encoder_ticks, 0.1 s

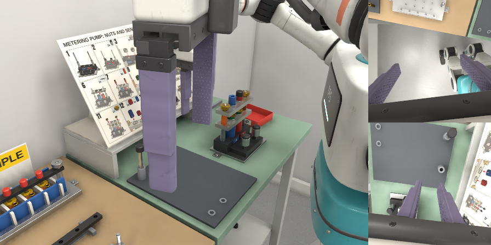R joints 116 26 -102 84 -66 93 -14, 488 -120 188, -2 0 -100, 94 -33 -2, 33. L joints 162 54 -121 97 -47 115 -139, 330 320 366, 0 0 -100, 0 -100 0, 128. Torso joints 328. Base. Camera 240 609 549, 27 -84 -47, -95 -31 0
3366,2341,893,3003,1294,3109,1884,33,3892,2667,666,3154,1508,3358,467,128,328,0,0,2048

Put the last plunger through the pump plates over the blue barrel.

3341,2242,879,2887,1291,3089,1862,33,3892,2668,666,3154,1509,3358,467,128,329,0,0,2048
